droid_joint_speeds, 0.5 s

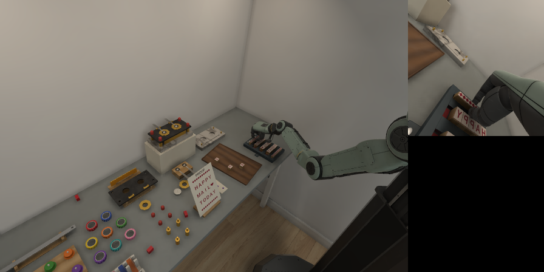R joints 82 28 62 26 -44 -49, 260 -704 49, 1 -30 -95, 67 -71 23, 0, tips 20 42 148, 22 67 150, 8 54 76, -13 51 67. Torso joints 755. Base. Camera 643 426 931, -3 -79 -62, -100 0 5

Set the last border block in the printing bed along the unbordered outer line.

[-0.06, 0.10, -0.09, -0.25, -0.12, 0.15, 1.00, 0.000, 0.000, 0.000, 0.000, 0.000, 0.000, 0.000, 0.000, 0.000, 0.000, 0.000, 0.000, 0.000, 0.000, 0.000, 0.000]
